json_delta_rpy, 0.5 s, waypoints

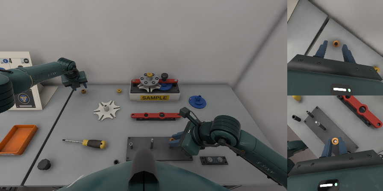R 336 -116 86, 28 44 -85, 84 -54 -1, 21. L 677 372 52, 35 15 -92, 38 -93 -1, 48. Base. Head 0 46. Camera 110 0 565, 70 0 -72, 0 -100 0

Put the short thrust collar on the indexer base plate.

{"right": {"position": {"x": -0.2, "y": -0.3, "z": -8.1}, "rotation": {"roll": -0.1, "pitch": 0.2, "yaw": 0.0}, "grip": 0.00}, "left": {"position": {"x": 0.1, "y": 0.1, "z": -0.3}}, "base": {"forward": -0.1, "left": 0.0, "turn_left": 0.0}, "head": {"pan": 0.1, "tilt": -0.1}}
